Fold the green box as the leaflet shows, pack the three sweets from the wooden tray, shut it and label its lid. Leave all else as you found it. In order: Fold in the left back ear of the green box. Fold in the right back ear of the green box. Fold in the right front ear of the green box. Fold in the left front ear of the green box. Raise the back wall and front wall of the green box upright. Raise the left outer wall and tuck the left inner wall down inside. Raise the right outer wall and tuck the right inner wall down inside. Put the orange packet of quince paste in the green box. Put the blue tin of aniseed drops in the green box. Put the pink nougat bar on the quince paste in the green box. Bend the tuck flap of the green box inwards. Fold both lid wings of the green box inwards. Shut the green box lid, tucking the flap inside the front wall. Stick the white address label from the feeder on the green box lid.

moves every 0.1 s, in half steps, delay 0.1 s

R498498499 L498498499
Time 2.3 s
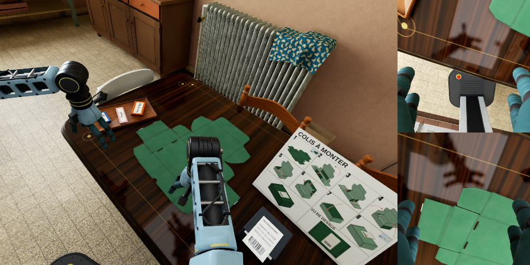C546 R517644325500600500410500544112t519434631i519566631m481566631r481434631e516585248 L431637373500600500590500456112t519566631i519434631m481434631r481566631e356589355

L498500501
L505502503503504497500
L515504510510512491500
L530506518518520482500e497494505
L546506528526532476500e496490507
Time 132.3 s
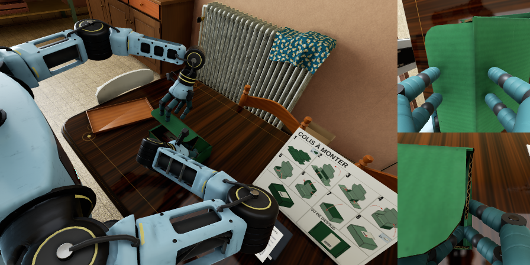C546 R514650369554566553573495432000t519497630i519509631m481505630r481496631e537591289 L496628396473593477569536563055t519536631i519464631m481465631r481536631e434573409

Ri504461471
Ri504461471
Ri504461471
Ri504461470
Ri504461470
Ri504461470
Ri504461470
Ri504461470 L496500501
Ri504461470
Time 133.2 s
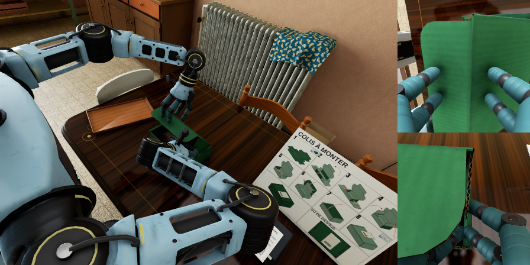C546 R514650369554566553573495432000t519497630i519509631m481505630r481496631e537591289 L497630396473593474566537565055t519536631i519464631m481465631r481536631e435574409

Ri504461470
Ri504461470
Ri504461470
Ri504461470
Rt499514492i502472483m500477485r500524484 L499500498
R498500499t500503498i501493497m500494497r500506497 L499506498
Rt500499500i500502500m500501500r500498500 L499512496502500499500
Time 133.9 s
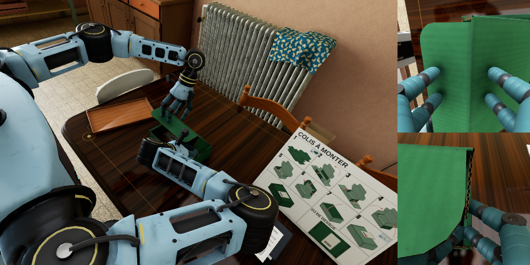C546 R514650369554566553573495432000t519497630i519509631m481506630r481496631e537591289 L497630396473593474566537565055t519536631i519464631m481465631r481536631e435574409

R495500497t500497500i500504500m500503500r500496500 L499512496503500497500
R488502489499500502500t500492500i500506500m500506500r500493500 L497508497
R469508465498498513500t499483500i500514499m500512500r500486500 L495504497505500494500
R460512443495496524500t499486500i500514499m500511500 L495504497
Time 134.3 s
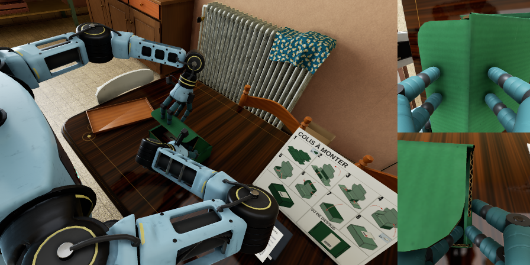C546 R514650369553566553573495432006t519493631i519515631m481509631r481491631e537591289 L497632396474593475567536565056t519536631i519464631m481464631r481536631e434575409

R485508434494494535500i500506500m500508500 L494504495505500494500m500499500
R519504436491492540500i500498500 L496504495505500494500
R544498445492492544500 L497504497505500494500i500499500
R552496456493492546500 L497504497505500494500
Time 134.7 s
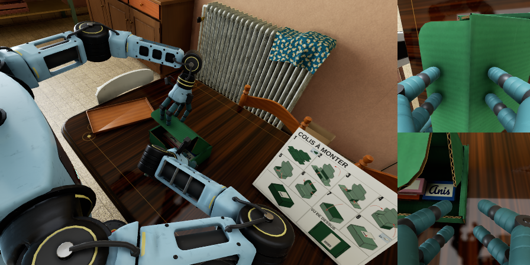C546 R511652360541575552575504434029t518479631i519524631m481520631r481480631e540590279 L496632396477594477568533566056t519536631i519464631m481464631r481536631e433574410

R549498475493492546500 L497506497505500494500
R542500494493492546500 L497506497505500494500
R535504513493492546500 L496506499505500494500
R530506523493492546500 L496506499505500496500
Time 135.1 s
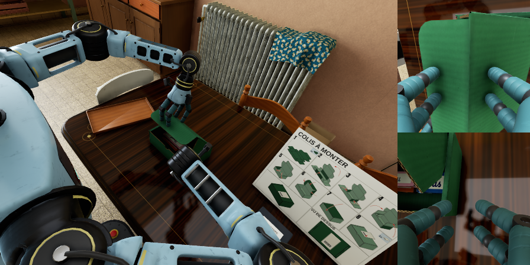C546 R519653355516586548575522437026t518479631i519521631m481521631r481479631e542585262 L496633396480596480569529567056t519536631i519464631m481464631r481536631e431574411

R527506529493492546500 L498506499505498496500
R528506531493492546500 L497504497505500494500
R526508532493492546500 L497504497505500494500
R526508532493494546500 L495504497507500494500m500501500
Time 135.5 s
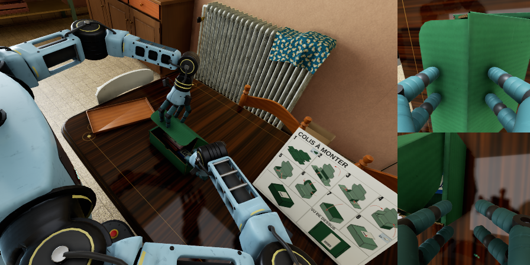C546 R523654359491589544570537439026t518479631i519521631m481521631r481479631e542584262 L496634396482597482569525568057t519536631i519463631m481463631r481536631e430574412

R526508532493494546500 L496506499i500501500
R520512532494494543500e496528549 L498506499505500494500
R505520532498494534500e495526545 L498506499505500494500
R494528529498496521500 L498506499505500494500
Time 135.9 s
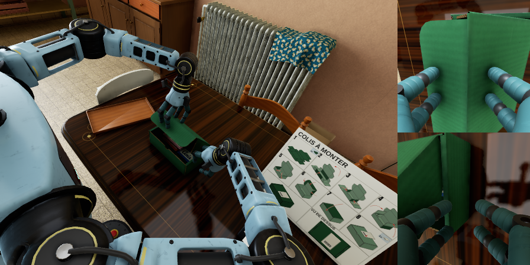C546 R527656364468586539562550439026t518479631i519521631m481521631r481479631e542587268 L496635395485598485570522568056t519536631i519463631m481463631r481536631e429574413

R489532520499498511500 L495506497505500494500
R490532509 L495506497507500494500
R494524502 L497514497511500488500
Rt500499500 L498522499516500483500m500502500
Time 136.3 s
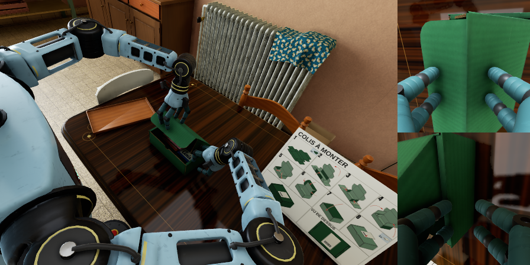C546 R526660367462584538559554440026t518479631i519521631m481521631r481479631e541590273 L496635395487598487570518569056t519536631i519463631m481463631r481536631e427574414

Rt500503500i500495499m500495499r500506499 L498530501519500480500i500501501m500502501
Rt500506499i500492498m500492498r500510498 L501534504517500480500e482500509
L501536504516500483500e487498506
L501538504514500485500i500503500
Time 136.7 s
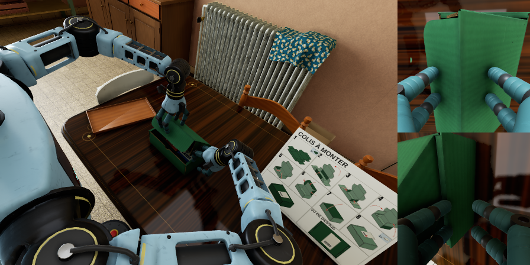C546 R526660367461583540558556441021t518479631i519516630m481516630r481478631e541591273 L496640395497600497571504570057t519536631i519463632m481463632r481536631e424574415

L501538504514500485500m500503500
R498514499 L501538504514500485500
L501538502516500483500m500504499
Rt500503499i500501500m500501500r500507498 L498534501516500485500
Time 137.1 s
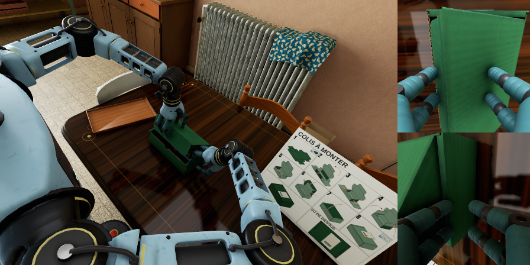C546 R526660367461583540558556441018t518479630i519514629m481513629r481479630e541591273 L496645396505600505571493570057t519536631i519462632m481462632r481536631e423574416

Rt500502500i500503501m500503501r500505499 L498524501511500488500i500504499m500504499
Rt500501500i500504501m500504501r500504500 Li500505499
Rt500502500i500502501m500502501r500505500 Lm500504500
Rt500503500i500499500m500499500r500507499 Lm500504500
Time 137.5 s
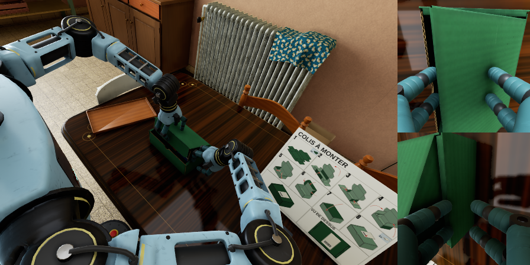C546 R526660367461583540558556441021t518478630i519516630m481516630r481478630e540591273 L496649395511599511570485569057t519536631i519463631m481463631r481536631e422575417

Rt500505499i500497499m500497499r500509498 Lt499500501
Lm500504500
Rt500504499i500499499m500499499r500507498 L501506504503500497500i500505500
Rt500503500i500501500m500501500r500506499 L498516501510500491500m500505500
L495526497518500482500
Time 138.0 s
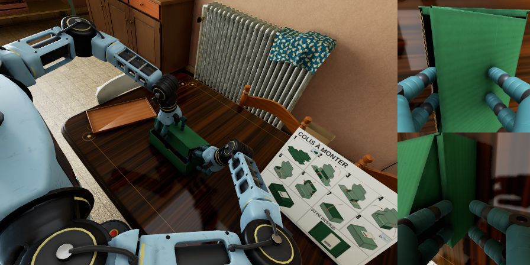C546 R526660367461583540558556441019t518479630i519514629m481514629r481479630e540591273 L496649395511599511570484569057t518536631i519463631m481463631r481536631e421575417

Rr500507499 L492532494522500477500
Rt500504499i500499500m500499500 L492532494522500477500
Ri500499500 L494524495516500483500
Rm500499500
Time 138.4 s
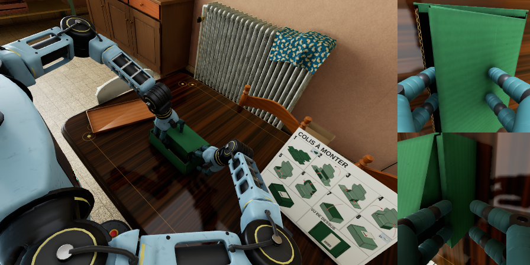C546 R526660367461583540558556441020t518479630i519515629m481514629r481479630e541591273 L495653395521595521568470567056t518536632i519464631m481464631r481536631e420576417

Ri500501500m500501500 Lt501499499
Rt500503500r500506499
Lm500503500r500499500
Ri500499500r500507499
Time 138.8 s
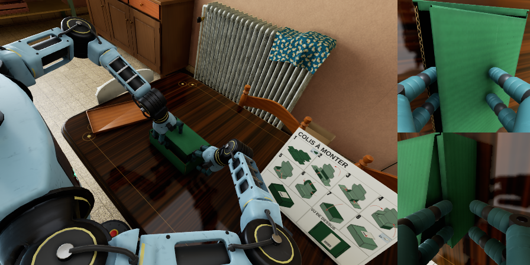C546 R526660367461583540558556441020t518479630i519515629m481514629r481479630e540591273 L495654394526593525567464565056t519537631i519465631m481465631r481537631e420576417

R498508499i500499500 L501502502499500502500
R499494498t500501500i500503501m500503501r500504500 L498502501492500509500i500503500m500502500r500498500
R505478490500500500500t500498501i500508502m500508502r500499501 L498500499484498517500
R517464474511502509500t500496501i500510502m500510502r500496501 L497500497480498523500i500502501m500502501
R530452454522506518500r500495500 L496500495476498526500t500498501
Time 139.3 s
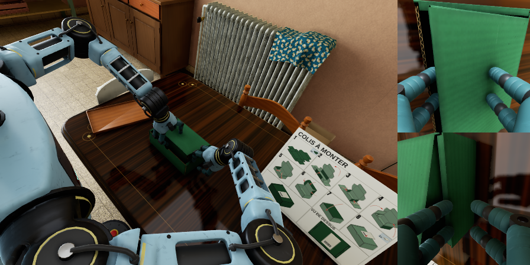C546 R526660367461583539558555440022t518479631i519517630m481517630r481480631e541591273 L495654394522595522568469567056t519537631i519464631m481464631r481537631e420576417

R540454438528508525500 L496506495471500529500m500503500
R545456433534510530500t500499500r500498500 L496510495468500532500i500505499m500505499r500496500
R547460432534510532500 L497514497466500533500t500492499i500512498m500512498r500488499
R544464437531510528500 L498516499468500532500t500490499i500514498m500514498r500487499
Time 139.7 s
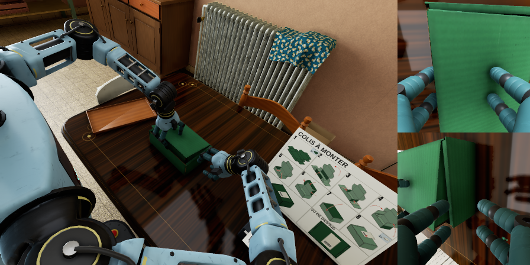C546 R531652360454573551549569446032t518476631i519524631m481524631r481475631e541592260 L494654393509599509570487570061t519538631i519462632m481462632r481538631e422577417

R531476456523506520500 L500516500472500527500i500515498m500515498r500485499
L498518501478500523500t499488499i500517497m500517497r500483498
L500512500484500515500t500496499i500509498m500509498r500491499
L498506499490500509500t500498499i500504499m500504499r500495499
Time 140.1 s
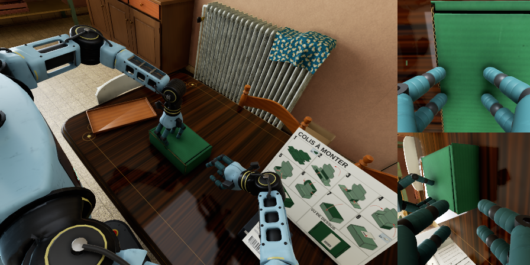C546 R537648352448558562537581455033t518475631i519525631m481525631r481475631e538594249 L494656393494600495571508570040t519529630i519473630m481473630r481528630e426580415

L495504497t500508502i500488502m500488502r500511502
Lt500510502
Lt500510502r500511501
Lt500510501i500495500r500509500
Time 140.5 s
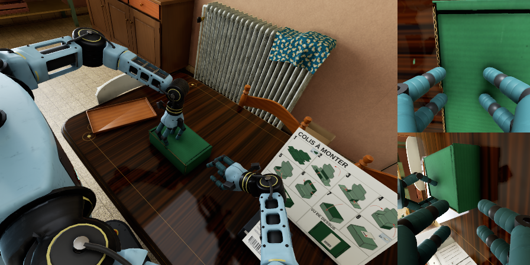C546 R537647352447557563537582456033t518475631i519525631m481525631r481475631e538594249 L494656393491599491570512570043t519530630i519471631m481471630r481528630e427581414

Lr500509501
Lt499510501
Lr500508501
R500500500t500503500i500497500m500498500r500503500 Lt500503501i500502500m500502500r500502501
R506496469505504503500t500505499i500493499m500494499r500507499 L501494504t500490500i500512500m500512500r500489500
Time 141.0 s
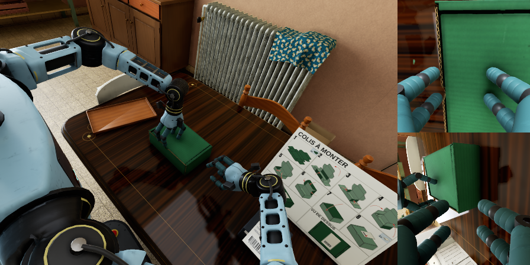C546 R537647351447557563537582456033t518475631i519525631m481525631r481475631e538594249 L494656392491599492570512570054t518534631i519464631m481464631r481534631e427581414

R515494423510512505500t500502500i500499500m500499500r500501500 L502472506t500488500r500488500
R521488381514516506500t500506498i500491497m500491497r500509497 L510452520505500494500t500488500i500512500m500512500r500488500
R523484358517520508500t500500501i500501500m500499500r500500501 L524438539513500486500t500493498i500511497m500511497r500489497
R524482349519520507500t500499501i500501501m500501501r500499501 L538436560523498479500t500498500i500502500m500502500r500498500e494458502
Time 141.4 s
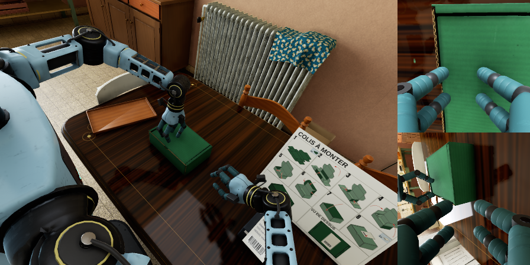C546 R539647343449554567533584457024t518480631i519520630m481520630r481480630e535592240 L495653394491599491570512570032t518523631i519475631m481475632r481524631e427580414

R527486350517520509500r500497501 L547440576526498474500t500495498i500507498m500508498r500493498
R529486352517520509500t500499500 L554444584529498471500t500486495i500520493m500520492r500480493
R529488352517520509500 L555446586531498470500t500499500i500501500m500501500r500499500
R529488350519520509500 L543458569524500476500t500504502i500495502r500506502
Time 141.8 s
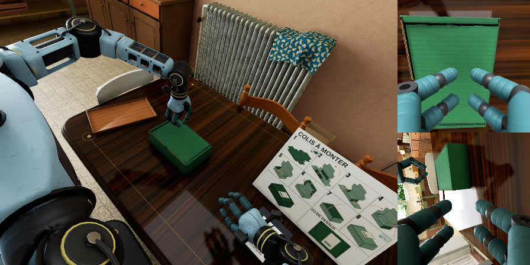C546 R544644317456544579523590463026t518479631i519521631m481521631r481479631e527584223 L503643406506600506570492571007t518512628i519489627m481490627r481509627e425574415

R529488350519520509500 L525474541516500485500i500491504m500490504
R531508357522522510500
R535536371524526512500 L502496506r500502501
R537576397527528513500
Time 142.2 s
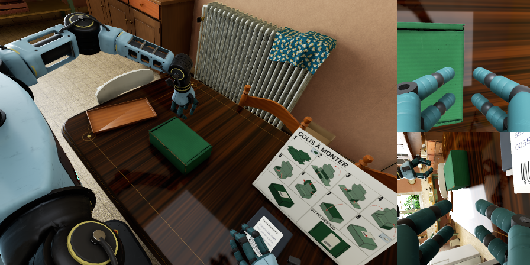C546 R549643296463534586516594470026t518479631i519521631m481521631r481479631e519576215 L508638413514598515569480570021t518519631i519482631m481482631r481518630e425571415

R537606427526528511500
R529600456519522509500
R515568479
R504532493
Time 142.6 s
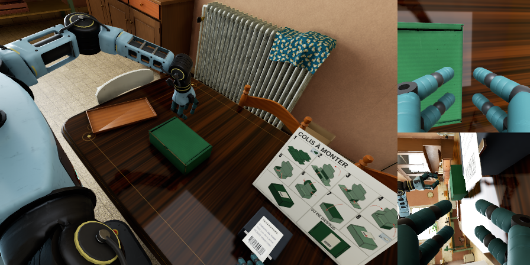C546 R555656283474519595505598481026t518479631i519521631m481521631r481479631e523585219 L508638413514598515569479570022t518519631i519481631m481481631r481519631e425571415

hold
hold
hold
R509500516
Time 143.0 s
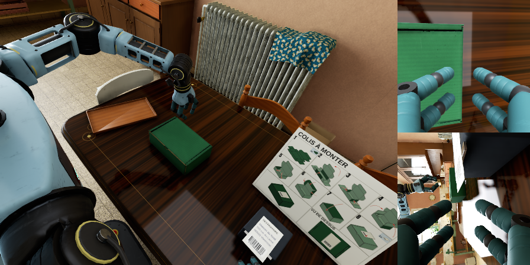C546 R556660282476517596504598483026t518479631i519521631m481521631r481479631e524588221 L508638413514598515568479570022t518519631i519481631m481481631r481519631e425571415

R521500529
R529500542
R529500543
R522500533
